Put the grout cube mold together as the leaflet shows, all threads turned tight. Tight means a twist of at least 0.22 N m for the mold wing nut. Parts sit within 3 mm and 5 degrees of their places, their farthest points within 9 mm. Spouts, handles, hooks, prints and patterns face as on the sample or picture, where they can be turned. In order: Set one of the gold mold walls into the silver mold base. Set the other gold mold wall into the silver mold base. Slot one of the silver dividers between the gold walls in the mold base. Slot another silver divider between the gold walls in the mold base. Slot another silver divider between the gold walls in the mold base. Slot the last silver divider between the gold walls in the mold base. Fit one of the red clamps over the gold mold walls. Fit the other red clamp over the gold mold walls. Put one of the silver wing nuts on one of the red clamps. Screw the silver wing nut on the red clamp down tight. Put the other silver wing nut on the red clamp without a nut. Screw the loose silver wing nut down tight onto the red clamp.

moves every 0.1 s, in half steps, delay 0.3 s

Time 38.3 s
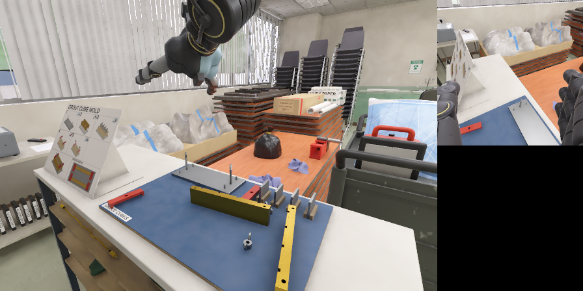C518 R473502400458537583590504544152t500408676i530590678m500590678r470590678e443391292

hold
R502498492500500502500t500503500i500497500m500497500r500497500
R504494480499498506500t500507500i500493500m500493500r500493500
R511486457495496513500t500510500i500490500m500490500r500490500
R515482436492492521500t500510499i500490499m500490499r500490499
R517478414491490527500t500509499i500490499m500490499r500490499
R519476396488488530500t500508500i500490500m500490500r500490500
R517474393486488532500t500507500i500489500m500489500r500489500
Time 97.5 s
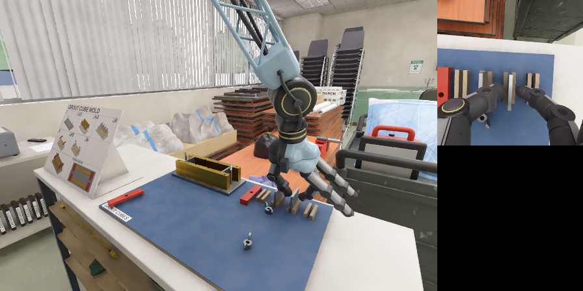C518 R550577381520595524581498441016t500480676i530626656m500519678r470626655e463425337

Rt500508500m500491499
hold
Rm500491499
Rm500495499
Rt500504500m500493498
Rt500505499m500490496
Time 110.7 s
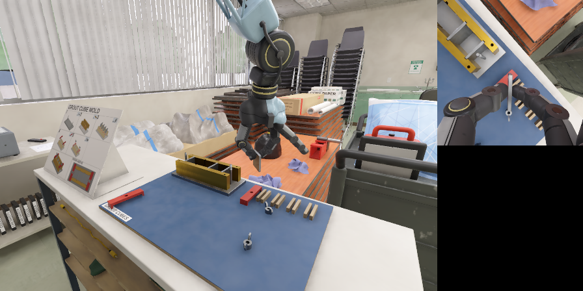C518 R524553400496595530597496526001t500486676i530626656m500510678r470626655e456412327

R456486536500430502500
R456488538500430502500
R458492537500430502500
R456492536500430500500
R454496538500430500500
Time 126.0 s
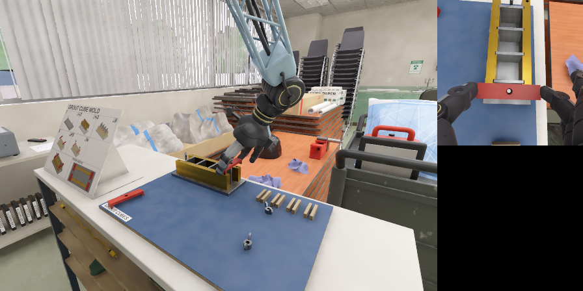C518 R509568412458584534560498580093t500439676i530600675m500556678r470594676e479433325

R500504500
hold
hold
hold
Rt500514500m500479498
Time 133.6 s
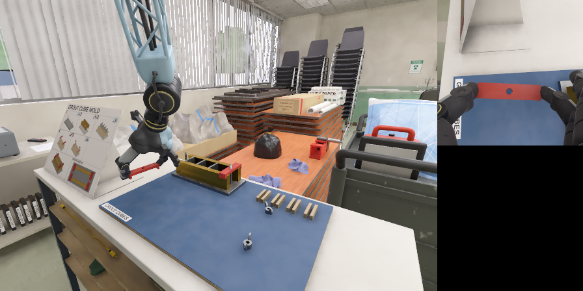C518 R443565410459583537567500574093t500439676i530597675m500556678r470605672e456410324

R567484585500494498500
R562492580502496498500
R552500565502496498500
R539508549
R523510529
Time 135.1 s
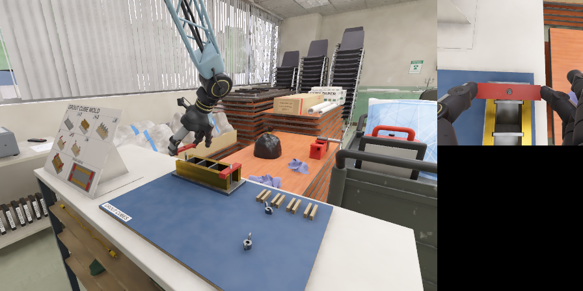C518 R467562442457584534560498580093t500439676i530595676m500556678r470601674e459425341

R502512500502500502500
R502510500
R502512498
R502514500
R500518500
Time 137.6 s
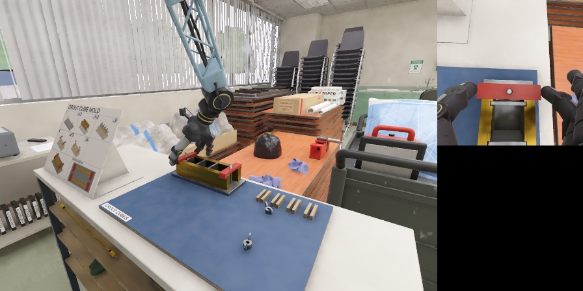C518 R468570442456583535560499580102t500435676i530595676m500560678r470601674e463430343

R538450461498460491500i500511492r500509493
R549460451498448491500t500500499i500508493m500501500
R558468444496440489500t500502499
R561478439496436487500i500503497r500505496
R560486436498434487500t500502500r500505496
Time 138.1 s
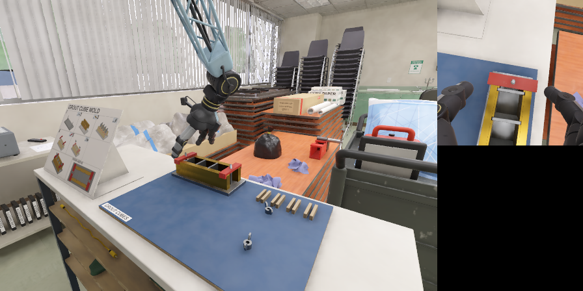C518 R475558434453586521536497593114t500429677i530621660m500566678r470618663e462427340

R560494434498432487500t500501500r500505495
R562500437500432488500r500503497
R562502437502434488500i500501500r500503497
R560504434504434489500r500505496
R560508434504434489500e502492488
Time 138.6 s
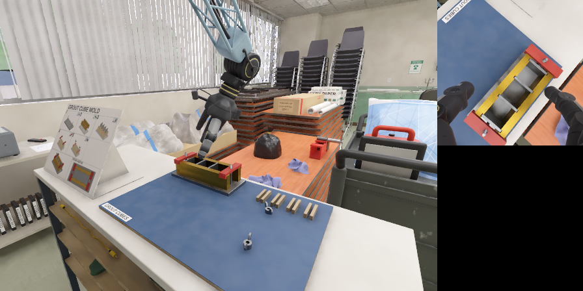C518 R489554419457590497484496599112t500431676i530624657m500566678r470622660e466429339

R558512436506432489500r500503497
R558516436508432489500
R558520434510434492500
R560524432510436492500
R560526434509434494500
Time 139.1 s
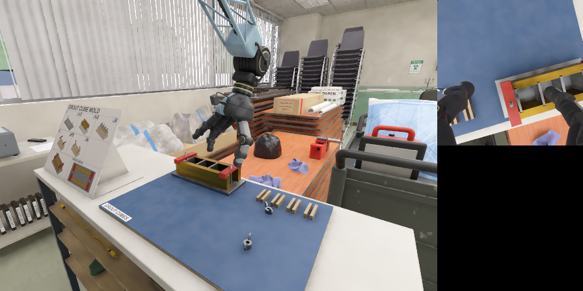C518 R505556402473594482431494573112t500431676i530625657m500566678r470625657e468428334

R558532432511434496500
R561538431513434498500
R558542436513440498500
R550542445511446498500
R537536458508458500500
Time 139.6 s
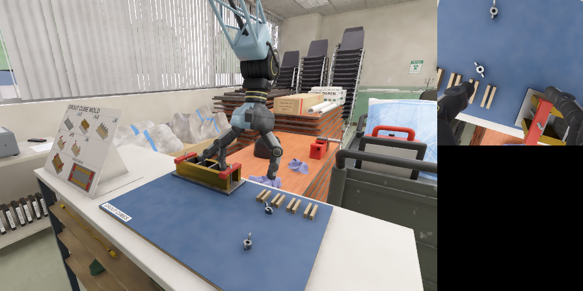C518 R521564385489597480403493521112t500431676i530625657m500566678r470625657e475426322

R526528471504472499500
R516518483502484500500
hold
R500500498
hold
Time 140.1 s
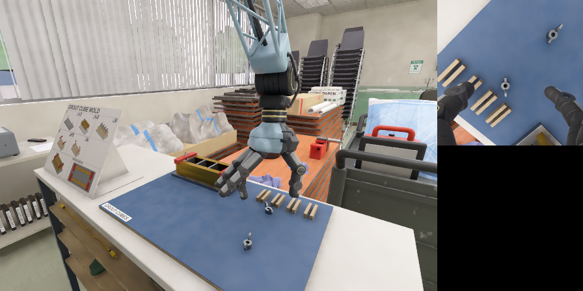C518 R531573374496599485402493482112t500431676i530625657m500566678r470625657e481429314

hold
Rt500520502i500501498m500485501r500501499
Rt500522502
Rt500522501m500486501
Rt500521500i500502499m500488501
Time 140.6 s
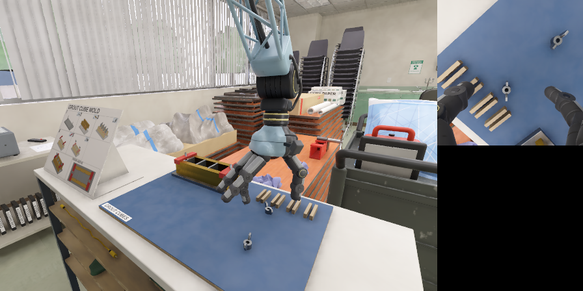C518 R531573373496599485402493481111t500431676i530625657m500566678r470625657e481429314

Rt500519499i500499501m500489500
Rt500518499i500500501m500489500
Rt500517499m500489500
Rt500516498i500501499m500490500
Rt500512499m500490500
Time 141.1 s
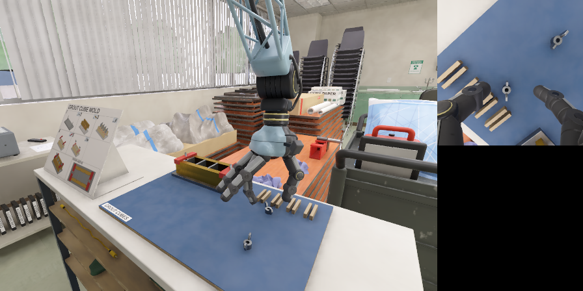C518 R531573373496599485402493481059t500462678i530625656m500544679r470626656e481429314

Rm500490500
Rm500490500
Rm500490499
Rm500490499
R502504500
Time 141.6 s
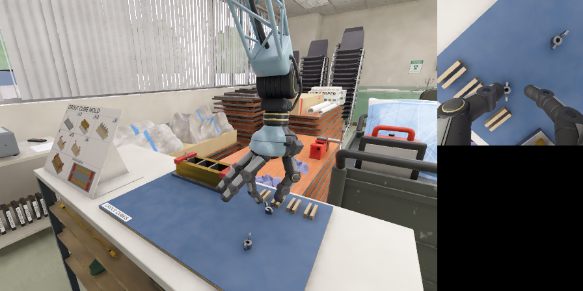C518 R531573373496599485402493481026t500480676i530626655m500530679r470626656e481429314

R504510501502498500500m500496499
R504522501
R504530501
R502534500
R502532500
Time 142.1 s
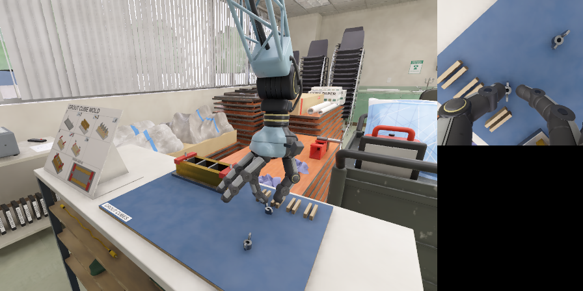C518 R532575373496599485402493480014t500481676i530626655m500519678r470626656e483430314

R500524500
R500514500500500500500
R498508500
hold
R500500500
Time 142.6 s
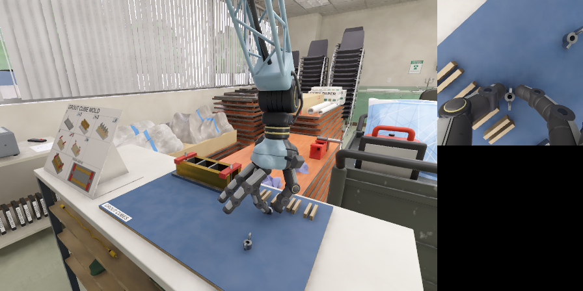C518 R532582374496599486402493480014t500481676i530626655m500518678r470626656e485434316

hold
Rt500502500i500498502m500499500r500499501
Rt500506500m500495500
hold
Rt500506500m500495500
Rt500506500m500495500
Rm500495500
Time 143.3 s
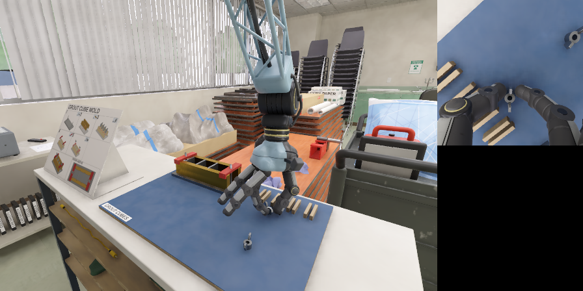C518 R532583374495599485402493480009t500484676i530625657m500516678r470625656e485435316

Rt500504498m500494498r500499501
Rt500512494i500495505m500481491r500494505
Rt500520489i500493506m500470483r500493506
Rt500522488i500493506m500466480r500493506
Rt500522488i500492506r500492506
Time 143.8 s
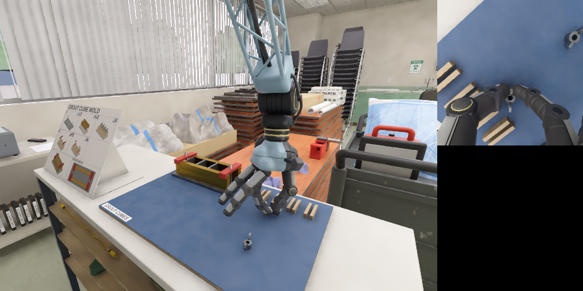C518 R532583374496599485402493480000t500489676i530624657m500512678r470624657e485435316

Ri500492506r500492506
R500498500i500492506r500492506
R500492500i500492505r500492505
R498482502i500492505r500492505
R492468511500504500500i500493504r500492505
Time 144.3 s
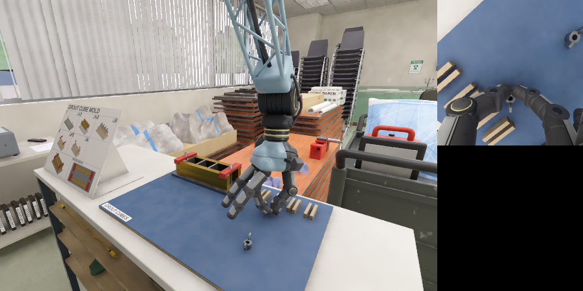C518 R532583374495599485402493480000t500490675i530613666m500511677r470613666e485435316

R484458521500508500500i500493504r500492504
R474450540500512500500
R463446554500516500500i500495502
R454446568500520500500r500496502
R449450573500522500500i500497501m500466480r500496502
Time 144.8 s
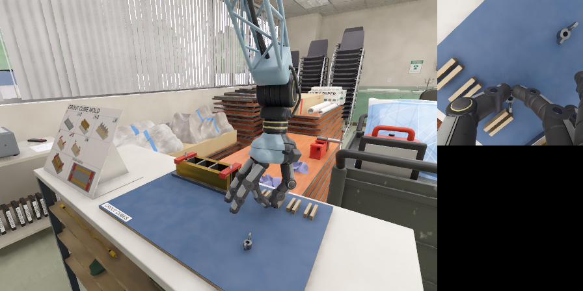C518 R530576376495599486402493484000t500490675i530602673m500511677r470601674e481430317

R446456577500524500500i500496502
R446458577500524500500
R446464575500524500500
R452470568500522500500
R460482555500518500500
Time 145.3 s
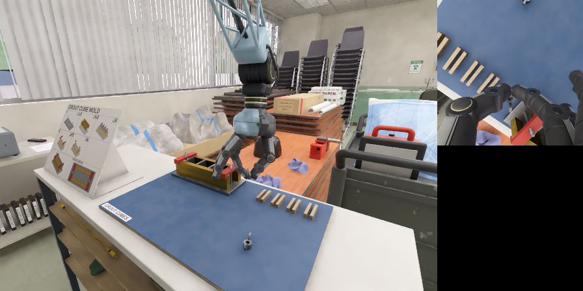C518 R518563394493599487400493503000t500490675i530596676m500511677r470595676e472425325

R471490541500512500500
R483502525502506500500
R492508511502504500500
R498508502
R500506500
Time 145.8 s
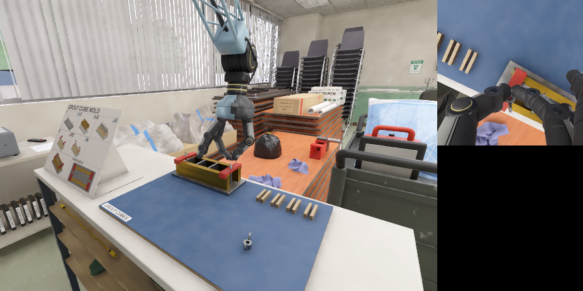C518 R507558409491599487402494518000t500490675i530594677m500511677r470595676e467425332

hold
hold
hold
hold
R500500498500498502500
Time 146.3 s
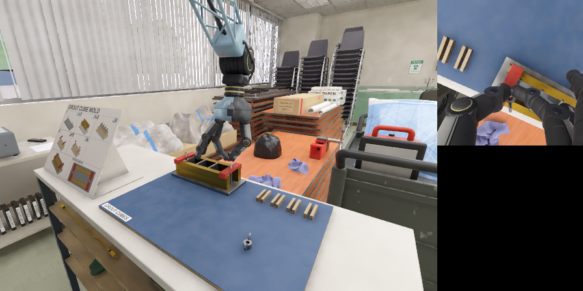C518 R507559410491599488402493519000t500490675i530594677m500511677r470595676e468426333

R503504496501498504500
R505506495501498506500
R507508495503498507500
R505508497
R502508498501498504500
R500510500
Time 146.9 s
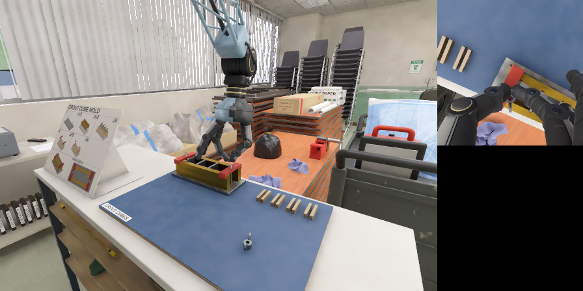C518 R507560409488599489402490518000t500490675i530594677m500511677r470595676e470428332

R500512500
R500512498
R500510500
R500510500
R500508500
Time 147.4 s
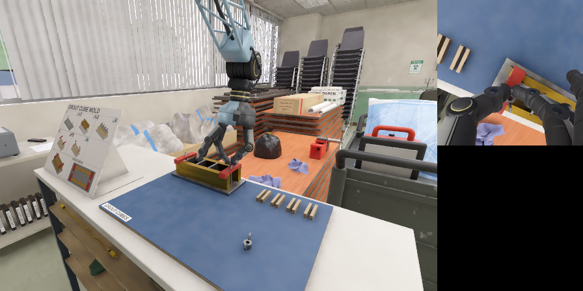C518 R508563409486598489402488517000t500490675i530594677m500511677r470595676e472430332

hold
hold
Rt500516492m500473486
Rt500505498m500490496
Rt500499500m500500501
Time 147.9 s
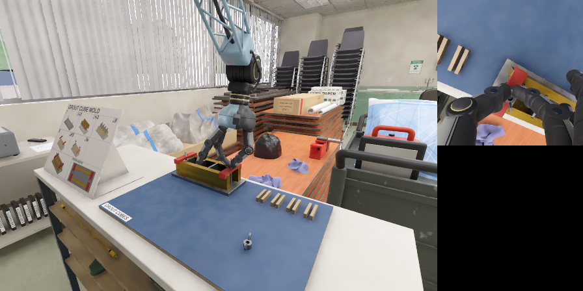C518 R508564409486598489402488517001t500488675i530594677m500513678r470595676e472430332

Rm500501500
Rt500499500
Rm500500499
Rt500497499m500502499
Rt500491500i500510495m500507500r500510495
Rt500485500i500517491m500512500r500517491
Rt500485501i500523486m500512501r500519489
Rt500487500i500519487m500512500r500516489
Rt500490500i500512491m500509500r500512491
Ri500508493m500505500r500510492
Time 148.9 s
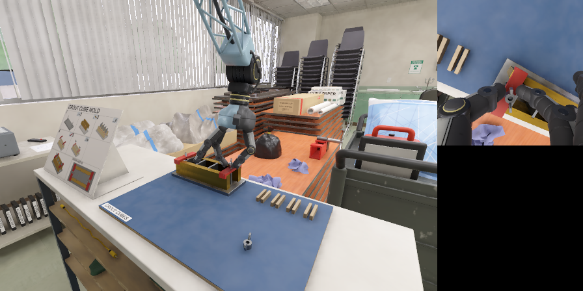C518 R508565409486598489402488517024t500476676i530610669m500523678r470610669e472430332

hold
Rr500503497
hold
Ri500501499
Rr500504496
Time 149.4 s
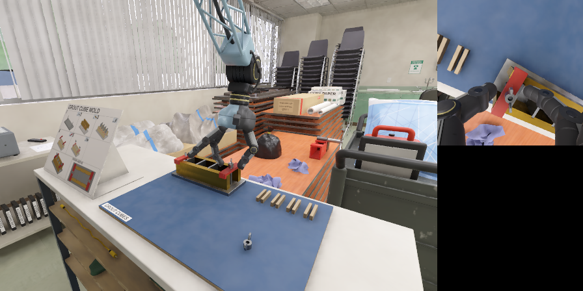C518 R508565409486598489402488517041t500467676i530624658m500531678r470623658e472430332

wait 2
R503500507
R506502513
R509504516
R515502519
R525500529502496498500
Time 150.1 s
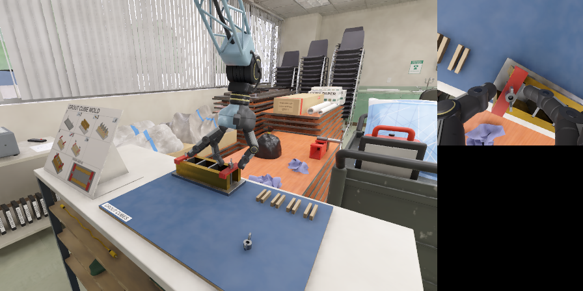C518 R508565410486598489402488517042t500467676i530624657m500531678r470622660e473431333

R533498537503492496500
R544500525505490497500
R550500504505490495500
R548500475505492495500
R531500457505490497500m500496499
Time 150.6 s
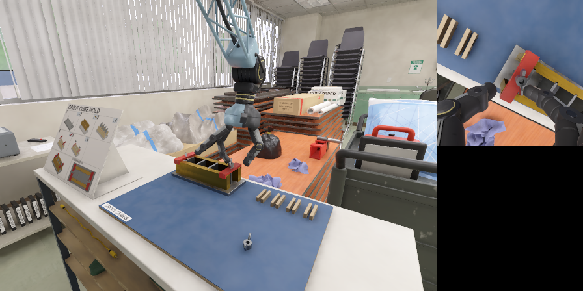C518 R515565417487599490401489512044t500467676i530624657m500534678r470622660e475438336

R504498450505490497500m500495499
R479498451505490497500m500495499
R455498471505490497500
R444502493505488497500
R449502522505488497500m500503501
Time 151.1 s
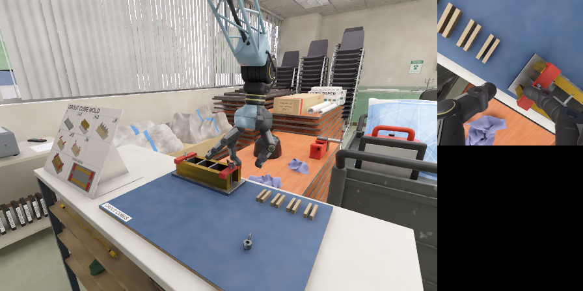C518 R520565408491599494400491504039t500466676i530624657m500529677r470622660e477433329

R463500542505490497500m500505501
R489498553505490497500m500506501
R514500554505490497500m500505501
R539500540505490497500m500503501
R551500518505492497500
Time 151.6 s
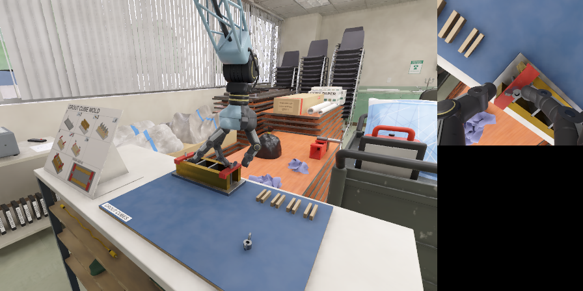C518 R511565413494600497400494494041t500466676i530624657m500531678r470622660e473429330

R552498486m500498500
R540498463502498498500m500495499
R514500448m500494499
R492502445m500493499
R468502455m500495499
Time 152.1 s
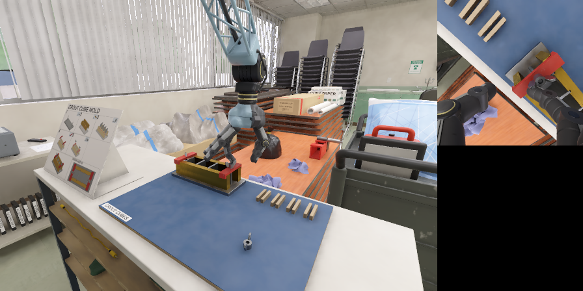C518 R521565416496600500401496488047t500466676i530624657m500537679r470622660e477434330

R450502476
R445502508
R455502532m500504501
R478502547m500505501
R504500552m500506501
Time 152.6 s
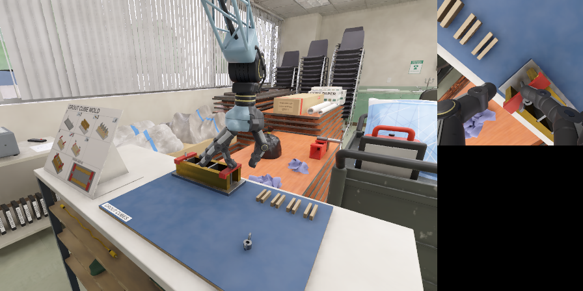C518 R513565408497600500401497488037t500466676i530624657m500526677r470622660e474427325

R530500545m500504501
R548500526
R554500496
R546500472m500496499
R527500454m500494499
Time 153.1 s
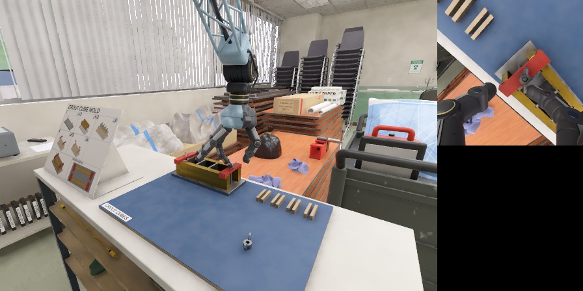C518 R515565419496600500401496487046t500466676i530624657m500536679r470622660e475433332

R505502444m500494499
R477500451m500494499
R456502465
R446502495
R449502520m500503501
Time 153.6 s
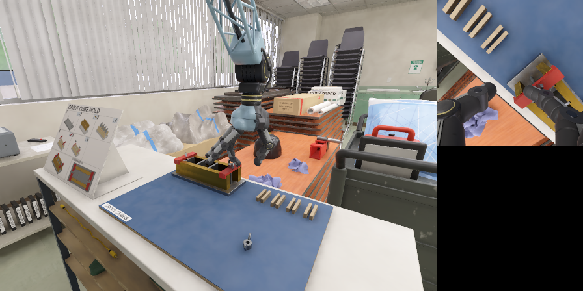C518 R520565409496600500401496488039t500466676i530624657m500528677r470622660e476430325

R469502543m500505501
R491500553
R518500551m500505501
R540500534
R553500509
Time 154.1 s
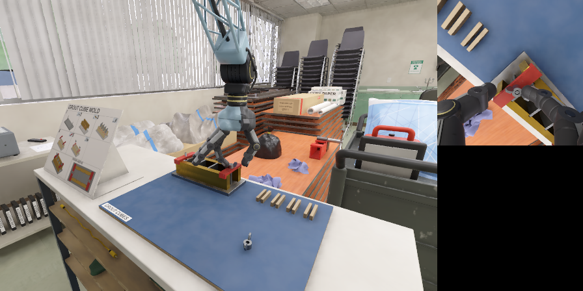C518 R511565414496600500401496487042t500466676i530624657m500531678r470622659e473429329

R552500484m500497500
R536500460m500495499
R515500446m500493499
R486500446m500493499
R463500458
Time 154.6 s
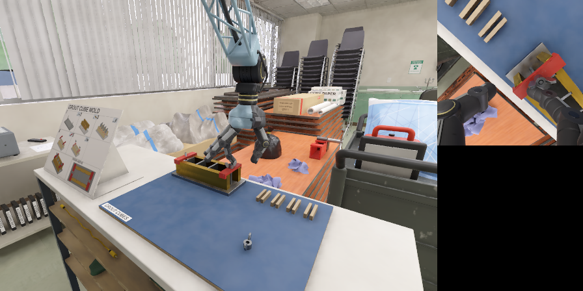C518 R521565416496600500401496487046t500466676i530624657m500536679r470622659e477434329

R448500484
R447500510
R460502535m500504501
R477502546m500505501e484510538
R487500532m500506501e489508526
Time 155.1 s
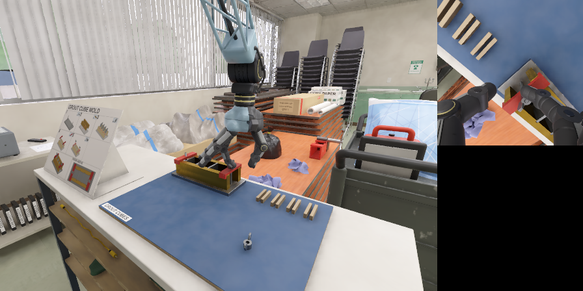C518 R512565409497600500401497488037t500466676i530625657m500526677r470622659e474427325

R488500508m500504500
R488500487
R489500484m500501500
Rm500499500
hold
